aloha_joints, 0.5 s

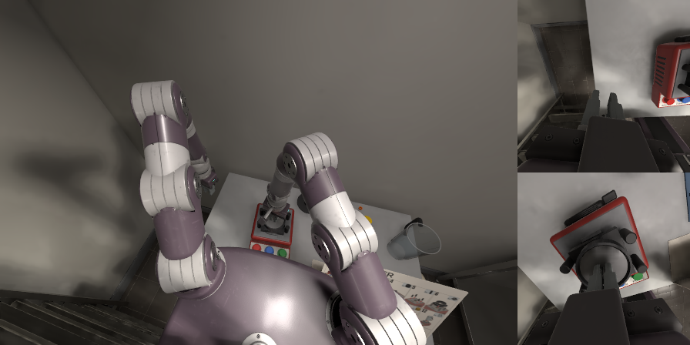R joints -39 64 -13 117 0 12 50, 354 51 181, 0 0 -100, -19 -98 0, 7. L joints 26 42 3 121 -1 14 -39, 368 341 251, 0 0 -100, -24 -97 0, 17. Torso joints 898. Base. Camera 13 23 965, 57 16 -81, 28 -96 0
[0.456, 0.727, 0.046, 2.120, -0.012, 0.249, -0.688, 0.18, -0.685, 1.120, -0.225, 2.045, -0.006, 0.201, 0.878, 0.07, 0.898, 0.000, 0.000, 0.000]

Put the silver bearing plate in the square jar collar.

[0.456, 0.727, 0.045, 2.120, -0.012, 0.250, -0.688, 0.18, -0.685, 1.119, -0.220, 2.042, -0.006, 0.201, 1.004, 0.00, 0.898, 0.000, 0.000, 0.000]
